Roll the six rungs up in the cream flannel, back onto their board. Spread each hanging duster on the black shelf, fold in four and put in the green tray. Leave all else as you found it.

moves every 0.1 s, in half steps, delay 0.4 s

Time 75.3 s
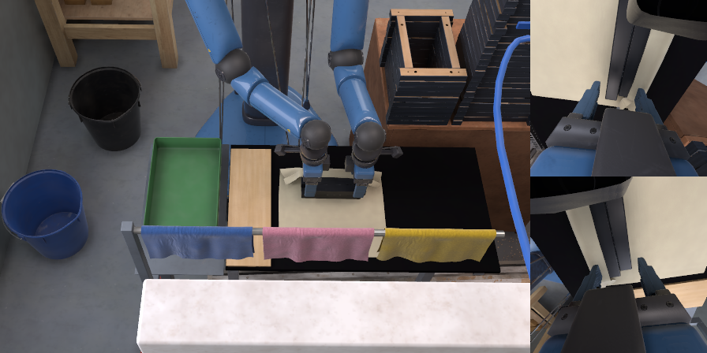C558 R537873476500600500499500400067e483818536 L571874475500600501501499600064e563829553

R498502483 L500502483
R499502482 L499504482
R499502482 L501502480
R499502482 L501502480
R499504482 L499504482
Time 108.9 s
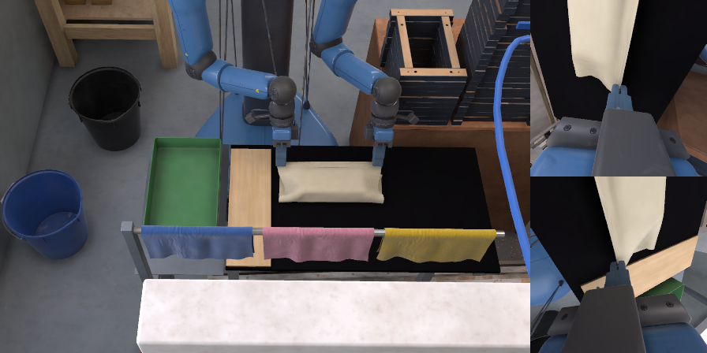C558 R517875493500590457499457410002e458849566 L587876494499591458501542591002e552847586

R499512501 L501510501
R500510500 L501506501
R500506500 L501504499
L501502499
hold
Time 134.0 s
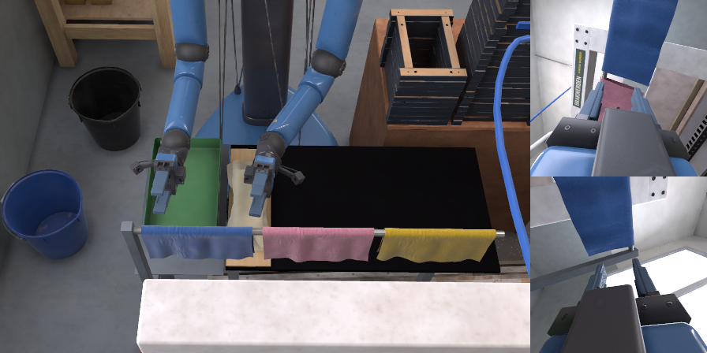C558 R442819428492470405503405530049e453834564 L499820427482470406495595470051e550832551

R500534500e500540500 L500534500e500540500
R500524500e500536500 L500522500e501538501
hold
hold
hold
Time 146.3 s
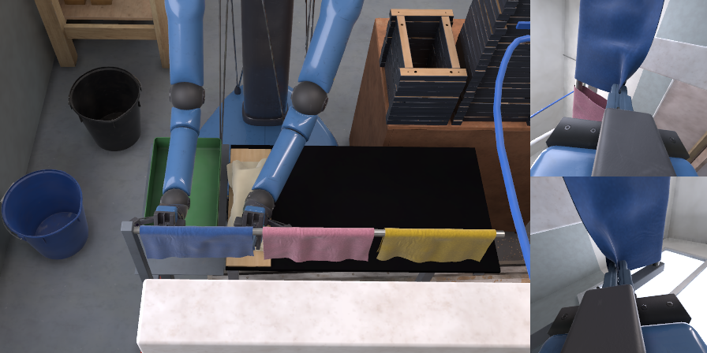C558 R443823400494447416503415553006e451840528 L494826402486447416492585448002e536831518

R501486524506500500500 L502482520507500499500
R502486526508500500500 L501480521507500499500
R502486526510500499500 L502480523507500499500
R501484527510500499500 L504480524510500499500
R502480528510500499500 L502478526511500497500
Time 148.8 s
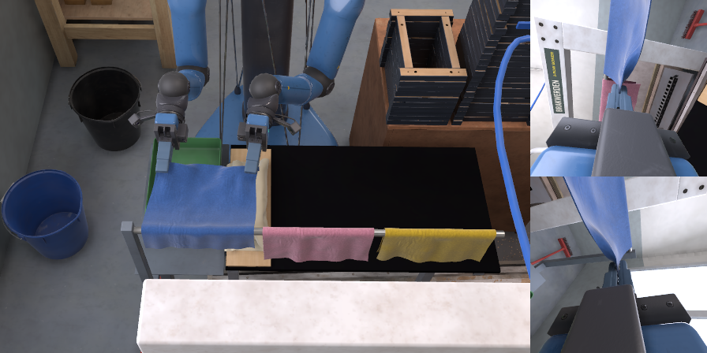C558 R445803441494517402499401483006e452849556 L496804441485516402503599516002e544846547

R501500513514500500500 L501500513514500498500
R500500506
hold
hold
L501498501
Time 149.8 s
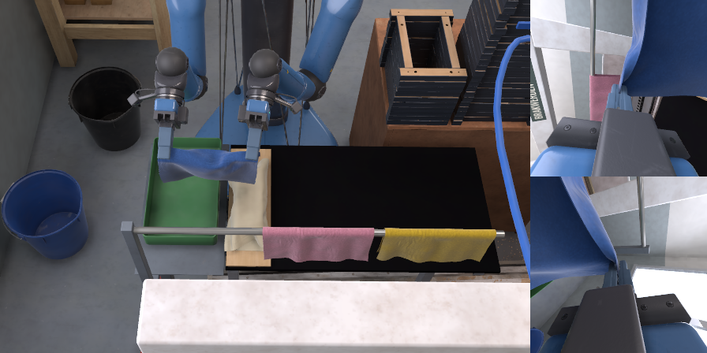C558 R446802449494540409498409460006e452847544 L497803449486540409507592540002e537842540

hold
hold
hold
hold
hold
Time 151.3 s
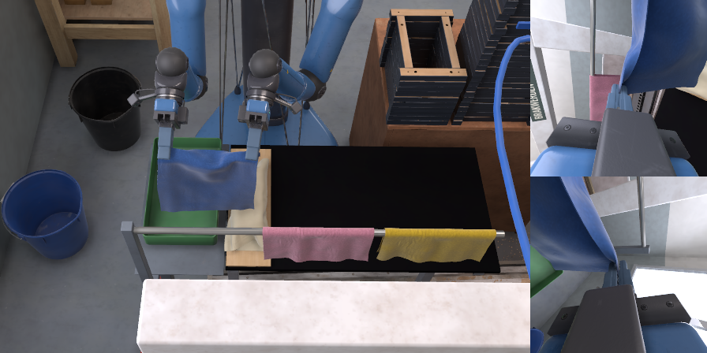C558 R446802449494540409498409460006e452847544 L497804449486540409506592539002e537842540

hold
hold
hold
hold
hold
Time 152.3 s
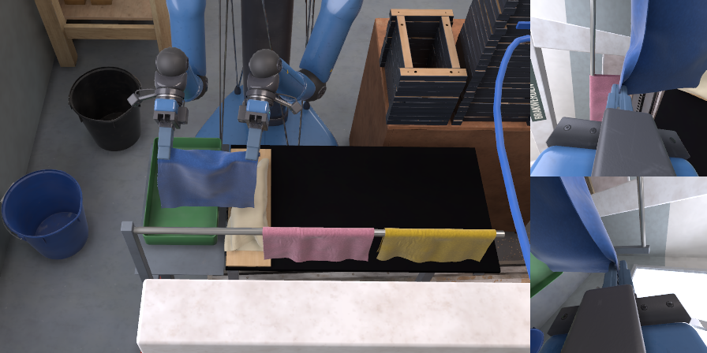C558 R446802449494540409498409460006e452847544 L497804449486540409506592539002e537842540

hold
hold
hold
hold
hold
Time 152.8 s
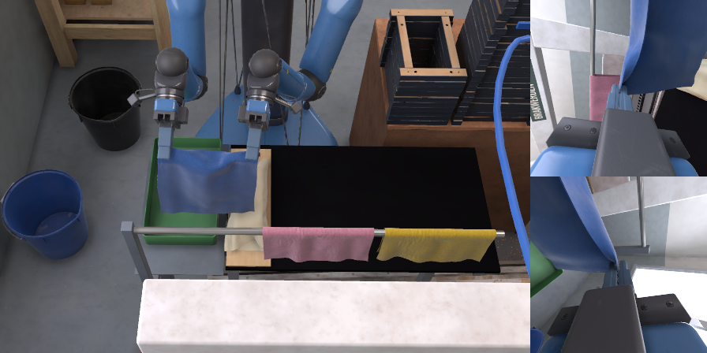C558 R446802449494540409498409460006e452847544 L497804449486540409506592539002e537842540

hold
hold
hold
hold
hold
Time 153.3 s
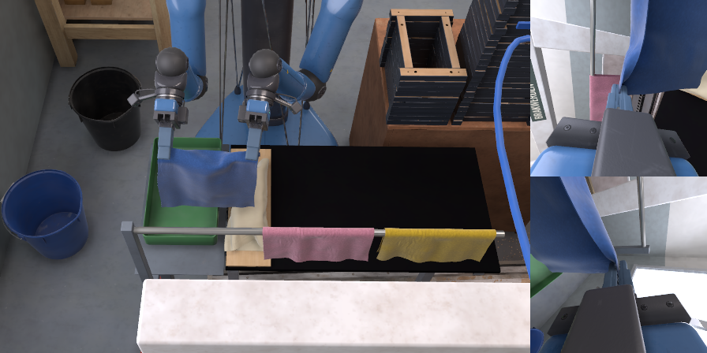C558 R446802449494540409498409460006e452847544 L497804449486540409506592539002e537842540

hold
hold
hold
hold
hold
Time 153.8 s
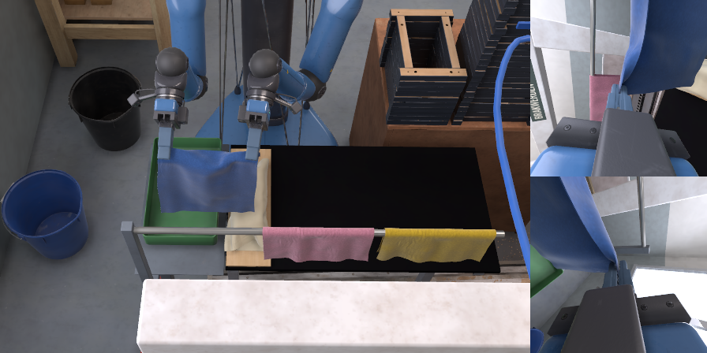C558 R446802449494540409498409460006e452847544 L497804449486540409506592539002e537842540

hold
hold
hold
hold
hold
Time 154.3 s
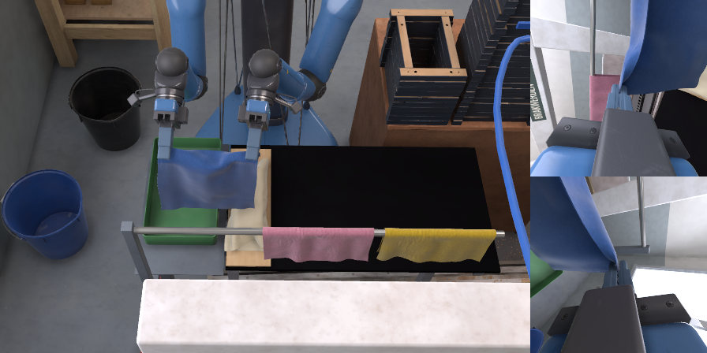C558 R446802449494540409498409460006e452847544 L497804449486540409506592539002e537842540

hold
hold
R506500500 L506500500
R511500497501498499500 L511500497
R521500494 L521500496
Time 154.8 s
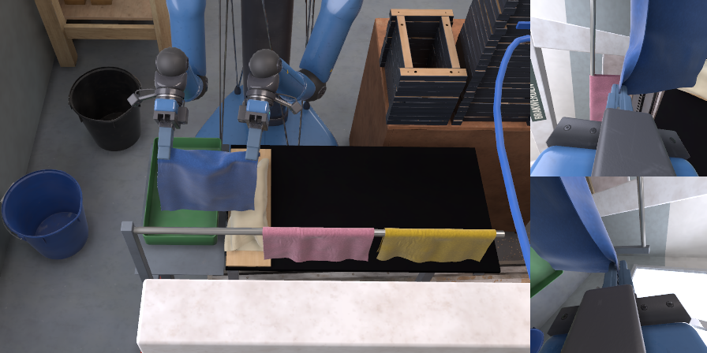C558 R446802449494540409498409460006e452847544 L497804449486540409506592539002e537842540

R531502492500498500500 L530500494503498500500
R538504491501496501500 L540500490
R546504490503496500500 L544498488
R551504487501496499500 L550500489501498499500
R553504486501494499500 L554500487
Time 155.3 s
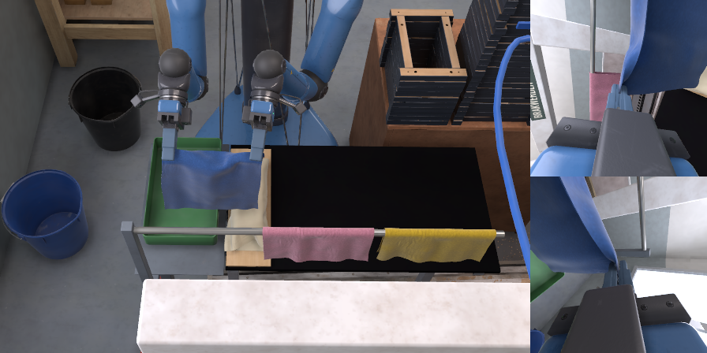C558 R449803448495541409497409459006e452846543 L500804449486540410506592540002e538843541

R554504485503494500500 L556500486503498500500
R557504485 L557502485503496500500
R557504485501496501500 L557502485
R554504485501494499500 L556502486503498500500
R556504483501494499500 L556500483503498500500
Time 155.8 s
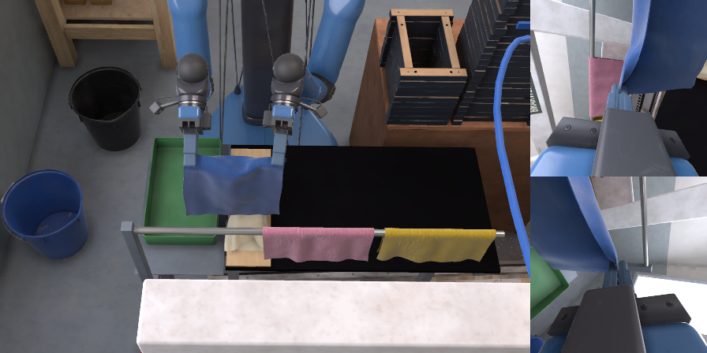C558 R461804445499542409499409458006e456846542 L512804446488542410506591541002e543844539

R557506482503494500500 L557500482501498499500
R563506479503494500500 L563504479501498499500
R569504476503494500500 L569504476503498500500
R573504472503492500500 L573504472503496500500
R574506471501492501500 L574506471
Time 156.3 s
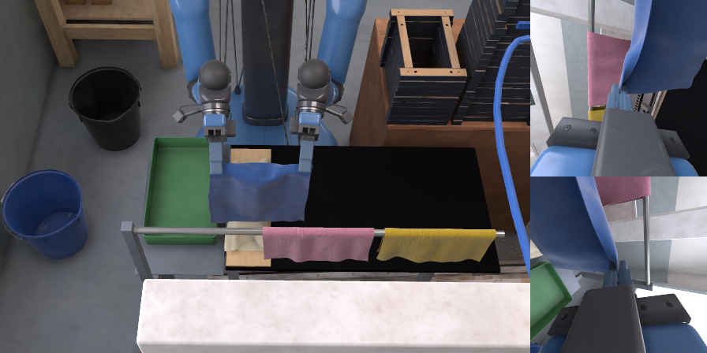C558 R478805440503544410501410456006e462844538 L529804441490544411505590544002e549844537

R574506471500494500500 L574506471503498500500
R573506472501494499500 L574506471503496500500
R571506474503492500500 L572508471503496500500
R566506474503492500500 L566510474503496500500
R559508475503494500500 L559508475
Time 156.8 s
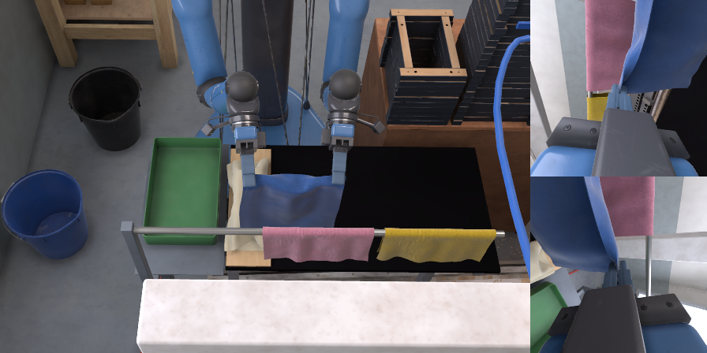C558 R498807432508546412505411454006e470841532 L548806433492546411505589545002e557843533

R552510476503496500500 L552510476501498499500
R542510480503498500500 L542512480504496499500
R533512483503498500500 L533512483504496499500
R524518485504498502500 L523516484504496499500
R519522488506498500500 L517522486506496500500
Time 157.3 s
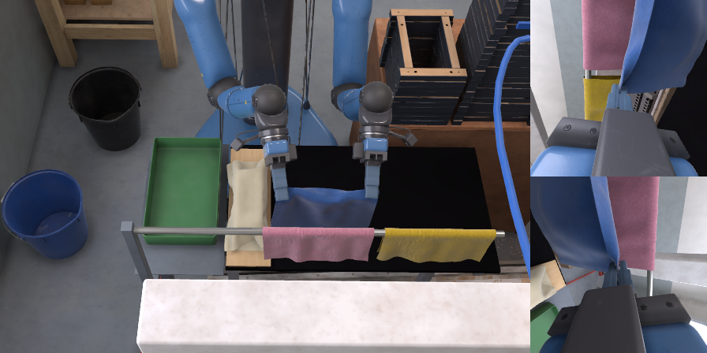C558 R516809425513548413507412452006e478836527 L567808425494548412503588548002e564841529

R514528489506500500500 L514530489506496500500
R512532489506500500500 L512532489506496500500
R509526492504500502500 L509526492
R504518496 L506518495503498500500
R503510500 L501510499
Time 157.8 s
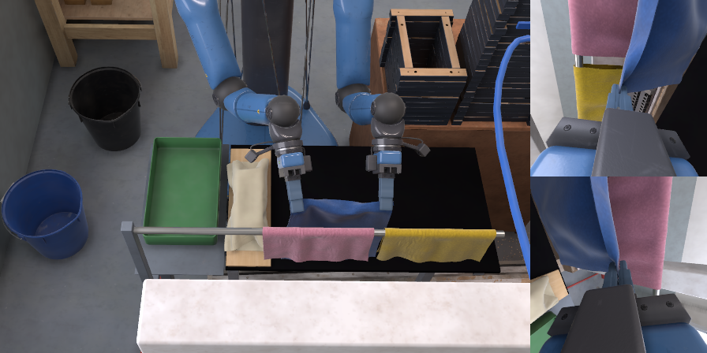C558 R523814420514552416508414449006e482833524 L574813421497552414502586551002e567840527

hold
hold
hold
hold
hold
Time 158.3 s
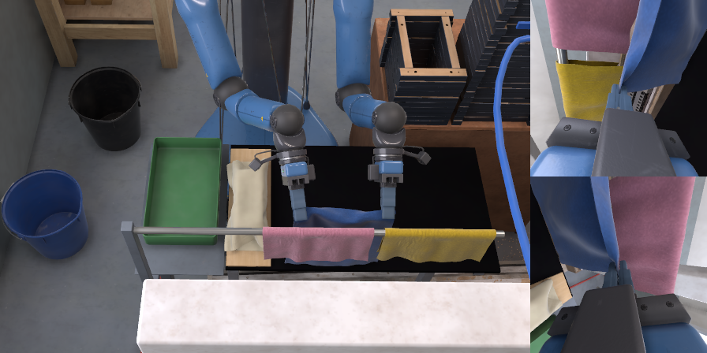C558 R525820418514554417509416447006e482832524 L576819419499554416501584554002e567840528

hold
hold
hold
hold
hold
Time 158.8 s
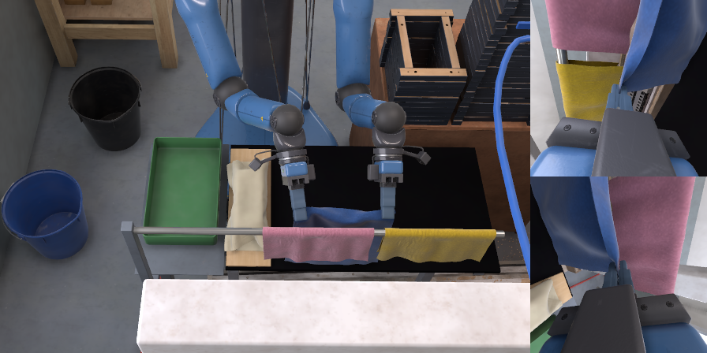C558 R525820418514554417509416447006e482832524 L576819419499554416501584554002e567840528

hold
hold
hold
hold
hold
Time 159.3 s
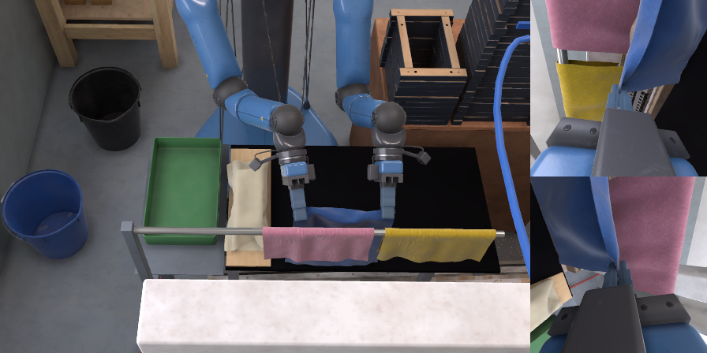C558 R525820418514554417509416447006e482833524 L576819419499554416501584554002e567840528

R499506501503504500500 L501506504
R498512504503508500500 L501512507503498500500
R498520510503512500500 L503518511504496499500
R497528514504514502500 L502524514506494500500
R498532516506510500500 L502528517
R501532518506504500500 L501530521506498500500
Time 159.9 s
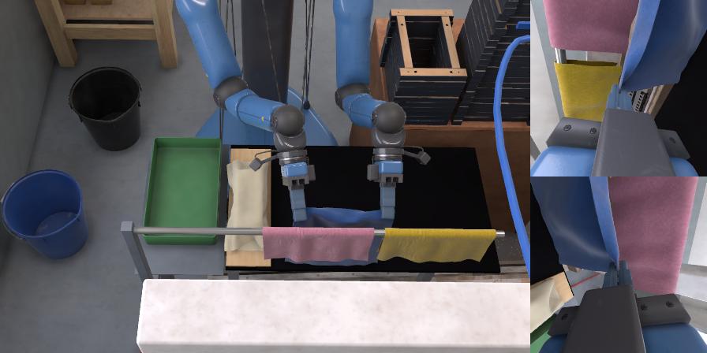C558 R525821419512555417508416446006e482832524 L576820420499554416501584554002e567841528

R501532524506502500500 L501532527507500499500
R499534531507502502500 L501534533508500500500
R499538537508500500500 L502538537508500500500
R500538541508500500500 L500540541508500500500
R500540544510500502500 L500544547510500502500
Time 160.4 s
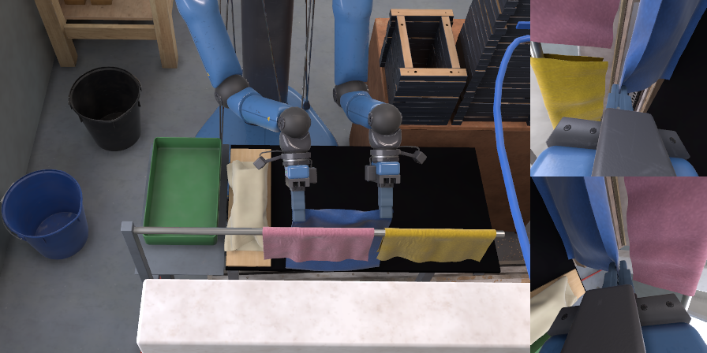C558 R525829423505558419503419442006e483834527 L577827424502558419499581558002e566843533

R500542547511500500500 L500544550511500500500
R500542550511500500500 L500544550511500500500
R501542551511500500500 L502544548511500500500
R502542548511500500500 L502544548511500500500
R502542545510500502500 L502544548511500500500
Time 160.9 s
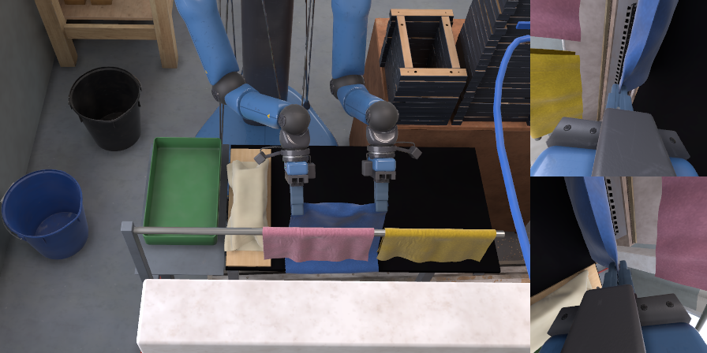C558 R525840434504565424504424435006e480839534 L577838436502565424499576565002e565847543

R502542545510500502500 L500544547510500499500
R499544545510500499500 L500544547510500499500
R500546547510500499500 L500546547511500500500
R500546547511500500500 L502548548511500500500
R500546547513500502500 L502548548511500500500
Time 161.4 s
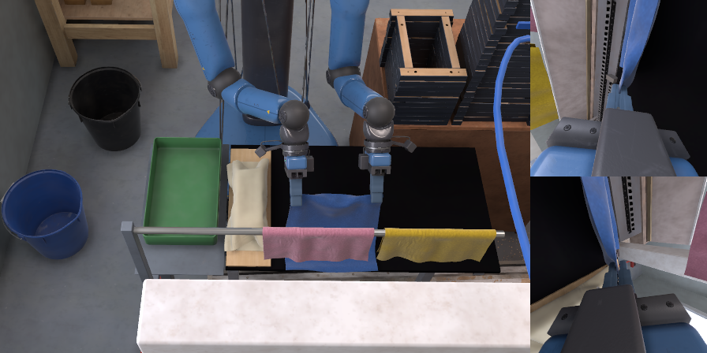C558 R525852447503572431504431428006e476843542 L577851449502572431499569572002e563849556

R500546547511500500500 L502546548511500500500
R502544545511500500500 L500544547511500500500
R500540544510500502500 L500542544511500500500
R500536541508498500500 L500538541508500500500
R500532538508500500500 L500534538508500500500
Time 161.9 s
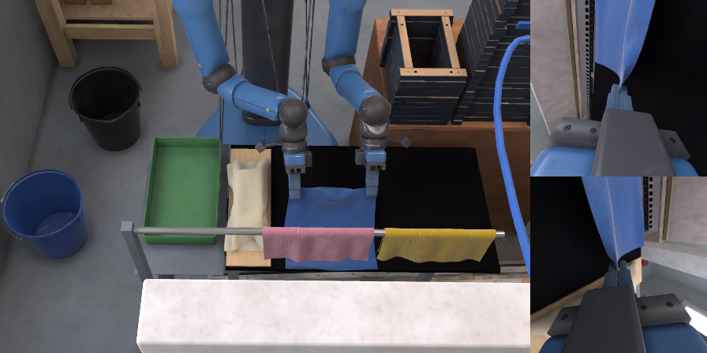C558 R525864460503579439504438421006e472846549 L577864462502579438499562579002e561850568

R500526535508500500500 L500530538508500500500
R500526535508500500500 L500526535508500500500
R501524533508500500500 L500524535508500500500
R501522533508500500500 L500524535508500500500
R499520531507500502500 L499522531506500500500
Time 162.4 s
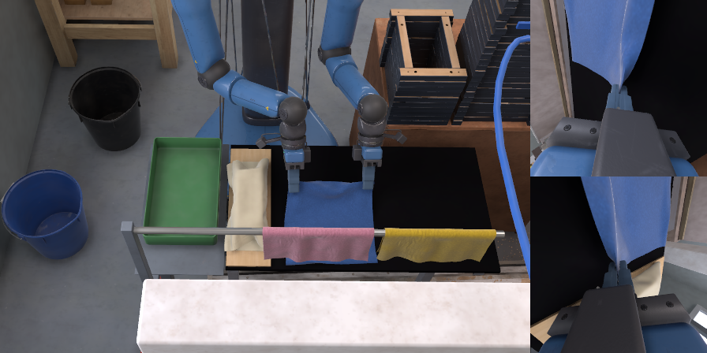C558 R525875471503584445505445416006e468848555 L577874474501584445499555584002e558850579

R499518525506500500500 L501518527506500500500
R501512518 L502512520506500500500
R501508513503500500500 L501508513
L500504506
L499502501
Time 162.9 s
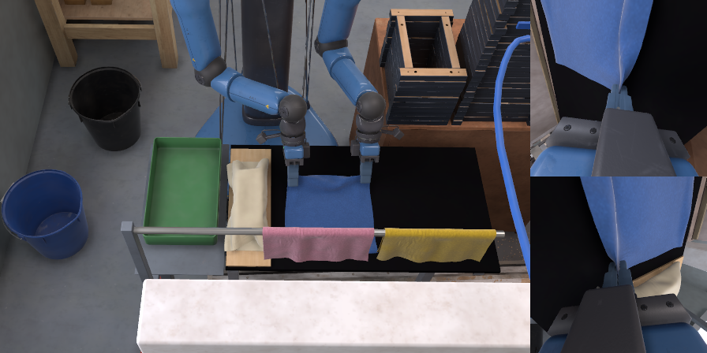C558 R525881480503587451505451413006e465849559 L578881483501587451499549587002e556848586

hold
hold
hold
hold
hold
hold
